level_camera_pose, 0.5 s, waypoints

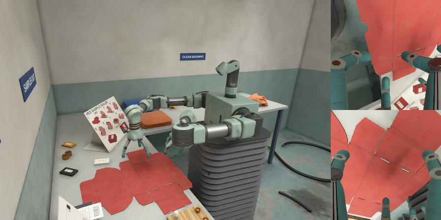R -154 612 1015, 6 100 -1, 89 -5 45, 142, tips 0 -82 147, 71 41 147, -71 41 147. L 33 622 1041, -42 91 0, -54 -26 -80, 65, tips 0 41 144, 34 -20 143, -34 -20 143. Base. Camera 701, 0 33 94, 100 -2 0
R462653504506600499589495545142t500500500i500500500m500500500 L508656510458591500446474420065t500500500i500500500m500500500 B500500500

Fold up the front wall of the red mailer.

R460664492500600500588499547142 L510662511457590495464478409056t500495497i494503497m506503497
